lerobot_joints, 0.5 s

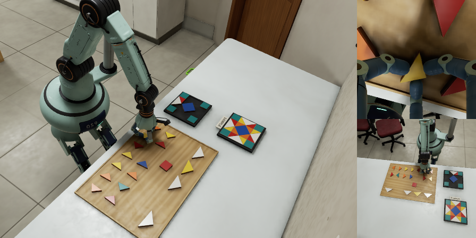R joints -15 15 130 -7 25 104, 324 90 12, 0 -1 -100, 12 -99 1, 21, tips 0 -19 133, 16 9 133, -16 9 133. Torso joints 175. Base. Camera 987 -475 1036, -45 53 -72, 70 71 8
{"j1.pos": -14.6, "j2.pos": 15.0, "j3.pos": 129.9, "j4.pos": -7.3, "j5.pos": 25.0, "j6.pos": 103.9, "grip.pos": 15, "thumb_x.pos": 0.0, "thumb_y.pos": -18.6, "thumb_z.pos": 132.7, "index_x.pos": 16.0, "index_y.pos": 9.3, "index_z.pos": 132.8, "middle_x.pos": -16.2, "middle_y.pos": 8.9, "middle_z.pos": 132.5, "t1.pos": 175.1, "forward.pos": 0.0, "left.pos": 0.0, "turn_left.pos": 0.0}

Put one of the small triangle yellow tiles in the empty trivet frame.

{"j1.pos": -14.6, "j2.pos": 15.0, "j3.pos": 129.9, "j4.pos": -7.3, "j5.pos": 25.0, "j6.pos": 103.9, "grip.pos": 3, "thumb_x.pos": 0.0, "thumb_y.pos": -12.3, "thumb_z.pos": 129.7, "index_x.pos": 6.8, "index_y.pos": 4.1, "index_z.pos": 127.3, "middle_x.pos": -7.8, "middle_y.pos": 4.4, "middle_z.pos": 126.8, "t1.pos": 175.1, "forward.pos": 0.1, "left.pos": 0.1, "turn_left.pos": 0.0}
